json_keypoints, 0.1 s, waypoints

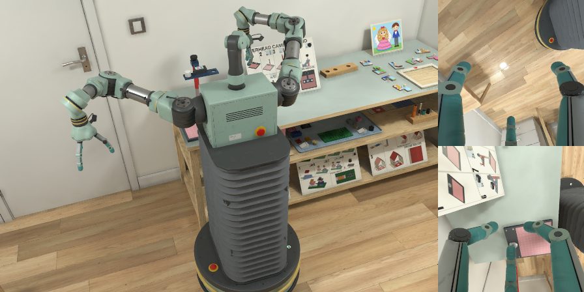R 556 -201 279, 0 0 -100, -76 64 0, 51, tips 0 -34 146, 29 17 146, -29 17 146. L 49 608 252, 0 0 -100, 0 -100 0, 142, tips 0 82 147, 71 -41 147, -71 -41 147. Base. Camera -1361 398 1216, 79 -17 -59, -27 -96 -7
{"right": {"points": [555.9, -201.5, 399.4, 583.4, -224.1, 279.4, 529.0, -178.2, 279.4], "thumb": [0.0, -33.8, 146.2], "index": [28.9, 16.6, 146.5], "middle": [-29.1, 17.1, 146.5]}, "left": {"points": [49.1, 608.2, 372.4, 48.9, 526.9, 252.6, 48.9, 689.0, 252.2], "thumb": [0.0, 82.0, 146.6], "index": [71.1, -41.0, 146.5], "middle": [-71.1, -41.0, 146.5]}, "base": [0.0, 0.0, 0.000]}

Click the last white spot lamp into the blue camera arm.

{"right": {"points": [546.8, -292.1, 358.5, 573.4, -315.8, 238.5, 520.1, -268.4, 238.5], "thumb": [0.0, -33.9, 146.2], "index": [29.0, 16.7, 146.4], "middle": [-29.1, 17.2, 146.4]}, "left": {"points": [49.3, 607.5, 372.8, 49.1, 526.3, 252.9, 49.2, 688.4, 252.7]}, "base": [0.1, 0.7, 0.000]}
